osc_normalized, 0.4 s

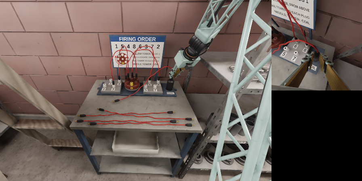R 790 -268 160, 51 1 -86, 2 -100 0, 25. Base. Head -12 37. Camera 66 192 612, 78 -17 -60, -21 -98 0

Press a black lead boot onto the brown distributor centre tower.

[-0.228, 0.033, 0.121, 0.018, 0.021, -0.028, 0.71, 0.000, 0.000, 0.000, 0.000, 0.000]
